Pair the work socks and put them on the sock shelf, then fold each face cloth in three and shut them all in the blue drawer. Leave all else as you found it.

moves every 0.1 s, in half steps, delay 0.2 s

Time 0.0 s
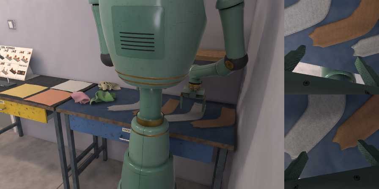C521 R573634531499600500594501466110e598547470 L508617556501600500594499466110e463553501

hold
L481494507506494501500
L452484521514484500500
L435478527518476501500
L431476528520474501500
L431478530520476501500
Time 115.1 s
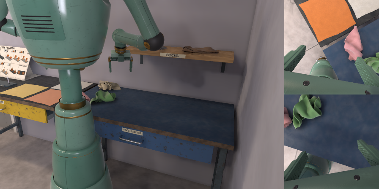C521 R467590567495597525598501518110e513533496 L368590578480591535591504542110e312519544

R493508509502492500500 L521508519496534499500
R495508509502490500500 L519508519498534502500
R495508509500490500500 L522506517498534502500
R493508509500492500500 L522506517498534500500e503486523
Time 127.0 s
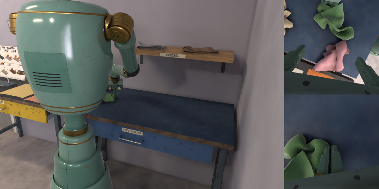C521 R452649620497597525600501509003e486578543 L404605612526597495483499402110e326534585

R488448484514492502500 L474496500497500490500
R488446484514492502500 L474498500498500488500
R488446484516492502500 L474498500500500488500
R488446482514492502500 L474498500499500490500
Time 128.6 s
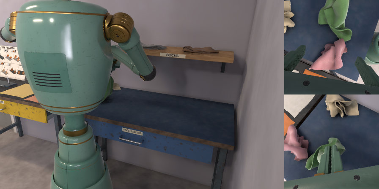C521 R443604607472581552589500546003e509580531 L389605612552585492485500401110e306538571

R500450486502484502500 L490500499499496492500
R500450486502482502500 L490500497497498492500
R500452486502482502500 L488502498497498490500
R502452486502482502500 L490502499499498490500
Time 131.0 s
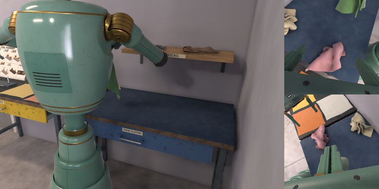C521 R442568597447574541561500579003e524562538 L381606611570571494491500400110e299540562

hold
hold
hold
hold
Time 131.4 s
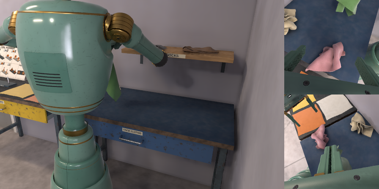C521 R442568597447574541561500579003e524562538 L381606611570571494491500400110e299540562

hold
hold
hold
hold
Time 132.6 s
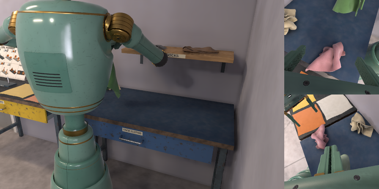C521 R442568597447574541561500579003e524562538 L381606611570571494491500400110e299540562

hold
hold
hold
hold
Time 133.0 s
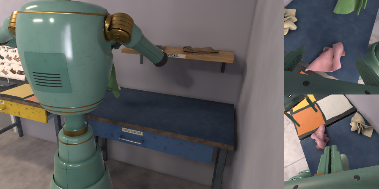C521 R442568597447574541561500579003e524562538 L381606611570571494491500400110e299540562

hold
hold
hold
hold
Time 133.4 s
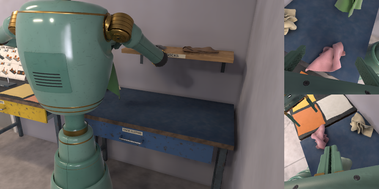C521 R442568597447574541561500579003e524562538 L381606611570571494491500400110e299540562

hold
hold
hold
hold
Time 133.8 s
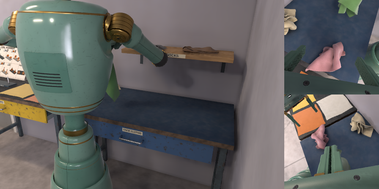C521 R442568597447574541561500579003e524562538 L381606611570571494491500400110e299540562

hold
hold
hold
hold
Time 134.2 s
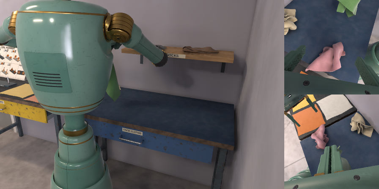C521 R442568597447574541561500579003e524562538 L381606611570571494491500400110e299540562

hold
hold
hold
hold
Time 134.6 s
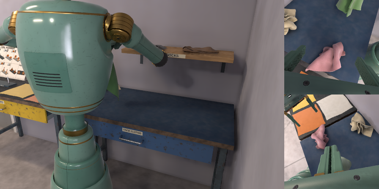C521 R442568597447574541561500579003e524562538 L381606611570571494491500400110e299540562

hold
hold
hold
hold
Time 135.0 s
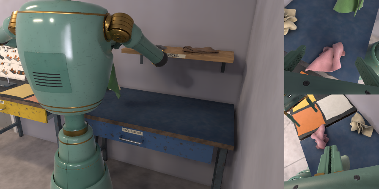C521 R442568597447574541561500579003e524562538 L381606611570571494491500400110e299540562

hold
hold
hold
hold
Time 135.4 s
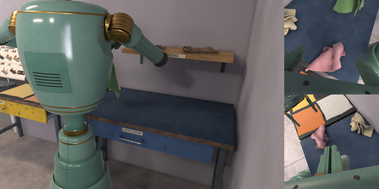C521 R442568597447574541561500579003e524562538 L381606611570571494491500400110e299540562

hold
hold
hold
hold
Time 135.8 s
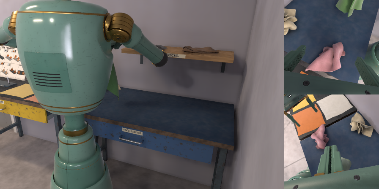C521 R442568597447574541561500579003e524562538 L381606611570571494491500400110e299540562

hold
hold
hold
hold
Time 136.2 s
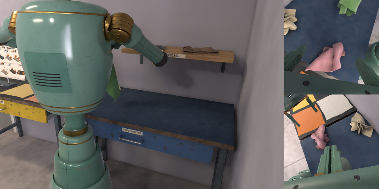C521 R442568597447574541561500579003e524562538 L381606611570571494491500400110e299540562

hold
hold
hold
hold
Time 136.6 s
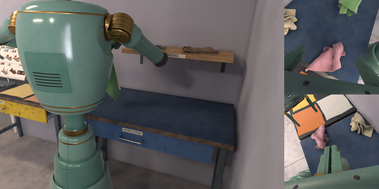C521 R442568597447574541561500579003e524562538 L381606611570571494491500400110e299540562

hold
hold
hold
hold
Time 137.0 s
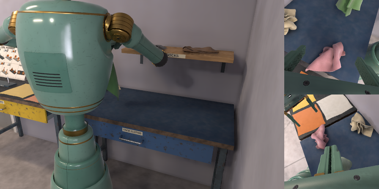C521 R442568597447574541561500579003e524562538 L381606611570571494491500400110e299540562

hold
hold
hold
hold
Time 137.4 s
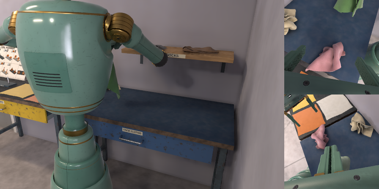C521 R442568597447574541561500579003e524562538 L381606611570571494491500400110e299540562

hold
hold
hold
hold
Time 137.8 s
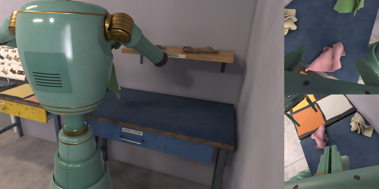C521 R442568597447574541561500579003e524562538 L381606611570571494491500400110e299540562

hold
hold
hold
hold
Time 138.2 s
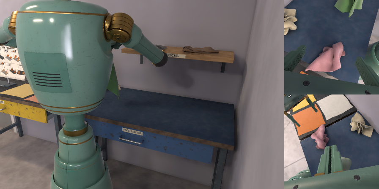C521 R442568597447574541561500579003e524562538 L381606611570571494491500400110e299540562

hold
hold
hold
hold
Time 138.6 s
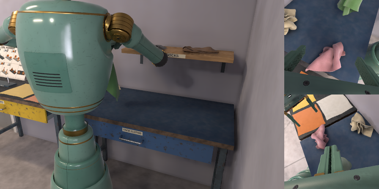C521 R442568597447574541561500579003e524562538 L381606611570571494491500400110e299540562

hold
hold
hold
hold
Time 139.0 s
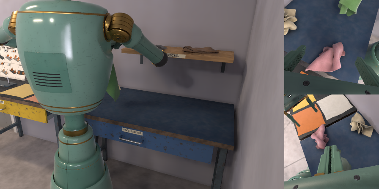C521 R442568597447574541561500579003e524562538 L381606611570571494491500400110e299540562

hold
hold
hold
hold
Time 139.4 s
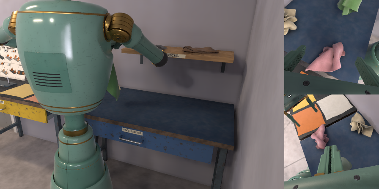C521 R442568597447574541561500579003e524562538 L381606611570571494491500400110e299540562

hold
hold
hold
hold
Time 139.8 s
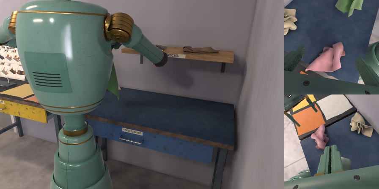C521 R442568597447574541561500579003e524562538 L381606611570571494491500400110e299540562

hold
hold
hold
hold
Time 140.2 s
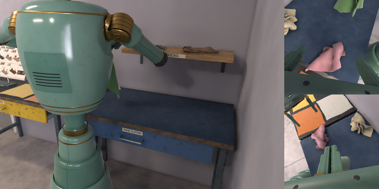C521 R442568597447574541561500579003e524562538 L381606611570571494491500400110e299540562

hold
hold
hold
hold
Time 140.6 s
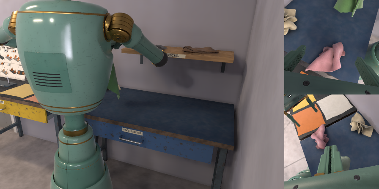C521 R442568597447574541561500579003e524562538 L381606611570571494491500400110e299540562

hold
hold
hold
hold
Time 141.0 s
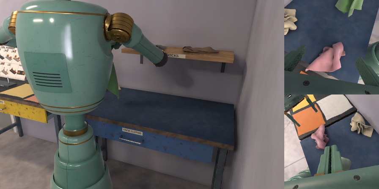C521 R442568597447574541561500579003e524562538 L381606611570571494491500400110e299540562

hold
hold
hold
hold
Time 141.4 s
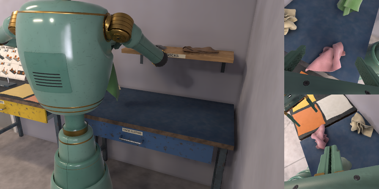C521 R442568597447574541561500579003e524562538 L381606611570571494491500400110e299540562

hold
hold
hold
hold
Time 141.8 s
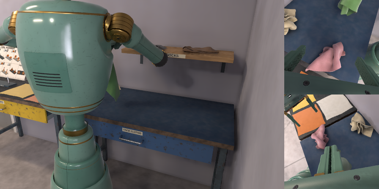C521 R442568597447574541561500579003e524562538 L381606611570571494491500400110e299540562

hold
hold
hold
hold
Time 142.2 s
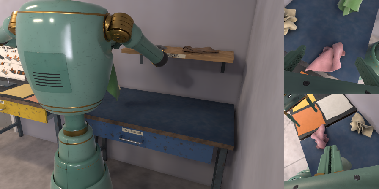C521 R442568597447574541561500579003e524562538 L381606611570571494491500400110e299540562

hold
hold
hold
hold
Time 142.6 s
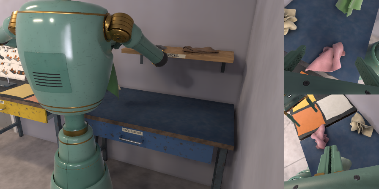C521 R442568597447574541561500579003e524562538 L381606611570571494491500400110e299540562

hold
hold
hold
hold
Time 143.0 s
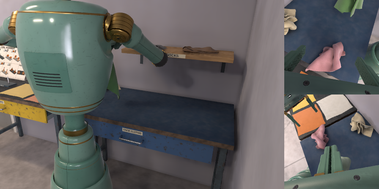C521 R442568597447574541561500579003e524562538 L381606611570571494491500400110e299540562

hold
hold
hold
hold
hold
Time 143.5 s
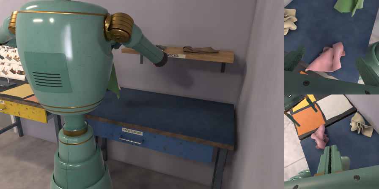C521 R442568597447574541561500579003e524562538 L381606611570571494491500400110e299540562

hold
hold
hold
hold
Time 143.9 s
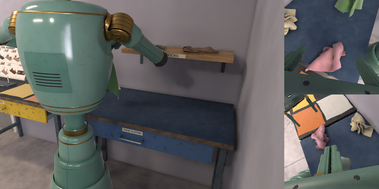C521 R442568597447574541561500579003e524562538 L381606611570571494491500400110e299540562

hold
hold
hold
hold
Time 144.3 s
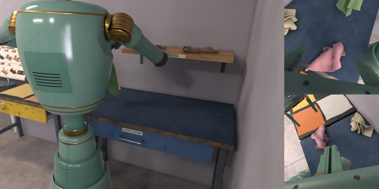C521 R442568597447574541561500579003e524562538 L381606611570571494491500400110e299540562

hold
hold
hold
hold
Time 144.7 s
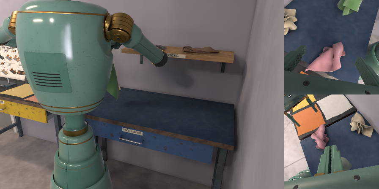C521 R442568597447574541561500579003e524562538 L381606611570571494491500400110e299540562

hold
hold
hold
hold
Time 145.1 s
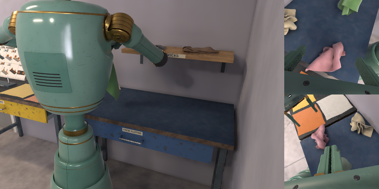C521 R442568597447574541561500579003e524562538 L381606611570571494491500400110e299540562

hold
hold
hold
hold
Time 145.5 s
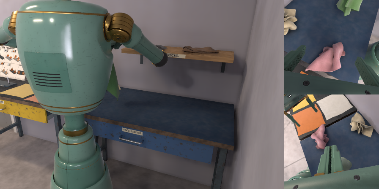C521 R442568597447574541561500579003e524562538 L381606611570571494491500400110e299540562

hold
hold
hold
hold
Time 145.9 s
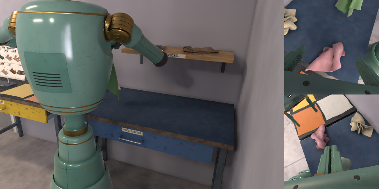C521 R442568597447574541561500579003e524562538 L381606611570571494491500400110e299540562

hold
hold
hold
hold
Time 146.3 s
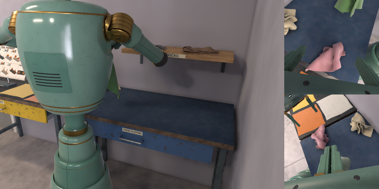C521 R442568597447574541561500579003e524562538 L381606611570571494491500400110e299540562

hold
hold
hold
hold
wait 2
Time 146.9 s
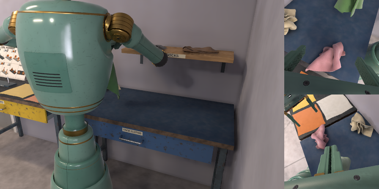C521 R442568597447574541561500579003e524562538 L381606611570571494491500400110e299540562

hold
hold
hold
hold
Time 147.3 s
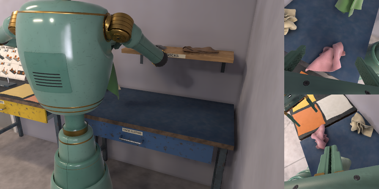C521 R442568597447574541561500579003e524562538 L381606611570571494491500400110e299540562

hold
hold
hold
hold
